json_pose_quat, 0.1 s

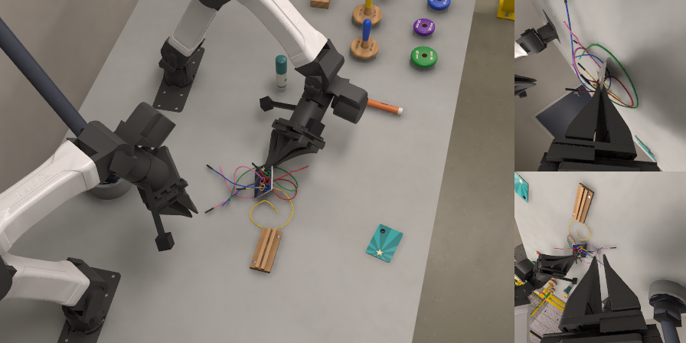R 229 -131 160, 33 32 -89, -73 -51 -45, 10. L 321 80 37, -28 -84 -46, 69 16 -71, 2. Camera 544 -771 1278, -16 55 -82, 97 23 -4
{"right": {"position": [0.229, -0.131, 0.160], "rotation": [0.222, -0.865, 0.443, -0.076], "gripper": 0.010}, "left": {"position": [0.321, 0.080, 0.037], "rotation": [0.084, 0.401, 0.756, -0.511], "gripper": 0.002}}

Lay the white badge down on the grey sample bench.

{"left": {"position": [0.322, 0.080, 0.033], "gripper": 0.000}}
